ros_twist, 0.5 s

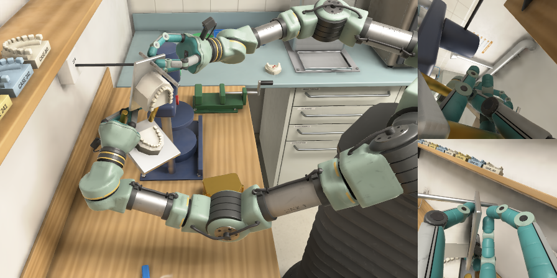R 553 367 1320, 10 98 19, 99 -8 -9, 14, tips 0 -28 149, 11 1 145, -3 4 144. L 614 401 1212, 50 -77 39, 66 63 41, 23, tips 0 -34 130, 16 -14 156, -4 -2 152. Camera -3 766 1677, 52 -54 -66, -72 -69 -1

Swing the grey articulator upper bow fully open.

right_twist: {linear: {x: -0.015, y: -0.088, z: -0.018}, angular: {x: 0.00, y: -0.12, z: -0.02}}
right_gripper: {position: 0.057}
right_thumb: {thumb_x: 0.000, thumb_y: -0.042, thumb_z: -0.001}
right_index: {index_x: 0.034, index_y: 0.029, index_z: 0.003}
right_middle: {middle_x: -0.048, middle_y: 0.025, middle_z: 0.004}
left_twist: {linear: {x: 0.003, y: 0.007, z: -0.012}, angular: {x: -0.01, y: 0.02, z: 0.02}}
left_gripper: {position: 0.057}
left_thumb: {thumb_x: 0.000, thumb_y: 0.000, thumb_z: 0.000}
left_index: {index_x: 0.000, index_y: 0.000, index_z: 0.000}
left_middle: {middle_x: -0.010, middle_y: -0.006, middle_z: -0.001}
